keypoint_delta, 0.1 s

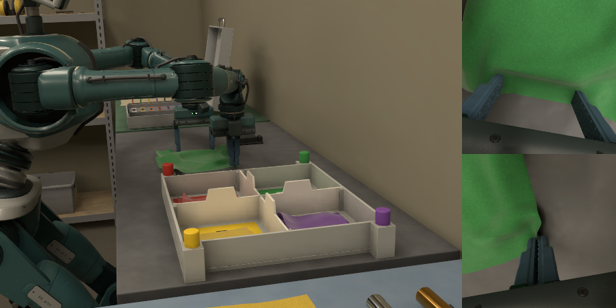R -6 385 1402, 0 100 2, 98 -1 19, 2. L -118 387 1571, 0 100 0, -98 0 -20, 88. Base. Camera 401, -1 25 97, 100 4 0

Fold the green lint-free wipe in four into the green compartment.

R500501500504500501495500499 L501503500495499500504501502
